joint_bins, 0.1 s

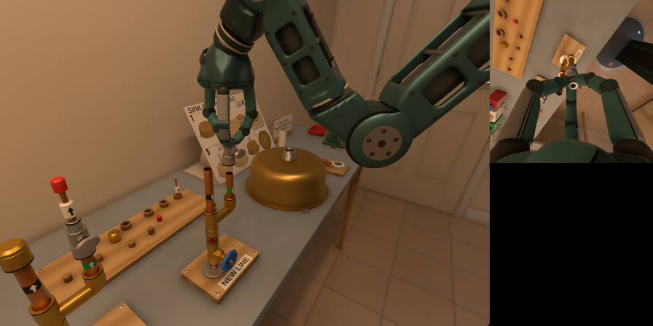R joints -27 30 117 -19 -109 -164, 484 172 306, 0 0 -100, -100 1 0, 9, tips 0 -11 152, 13 7 152, -11 6 152. Torso joints 765. Base. Camera 212 510 467, 51 -74 -44, -82 -57 1

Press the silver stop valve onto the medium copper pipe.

130 131 120 132 127 128 12 128 128 128 128 128 128 128 128 128 128 128 128 128
